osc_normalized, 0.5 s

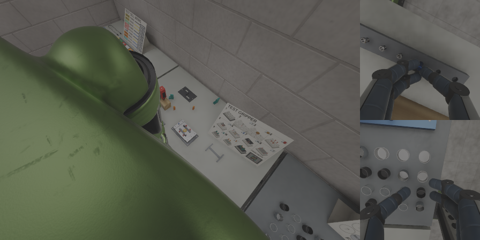R 250 -690 184, 0 0 -100, -99 -17 0, 30, tips 0 -24 146, 12 23 146, -12 23 146. L 237 582 34, -2 -7 -100, -34 94 -6, 0, tips 0 8 145, 12 -9 148, -12 -4 145. Base. Camera 72 45 930, 29 33 -90, 75 -66 0

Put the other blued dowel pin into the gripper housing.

[0.000, 0.002, 0.001, 0.000, 0.000, 0.000, 0.52, 0.000, 0.000, 0.000, 0.000, 0.000, 0.000, 0.000, 0.000, 0.000, 0.110, -0.190, 0.249, 0.005, 0.001, -0.075, 1.00, 0.000, 0.000, 0.000, 0.000, 0.000, 0.000, 0.000, 0.000, 0.000, 0.000, 0.000, 0.000]
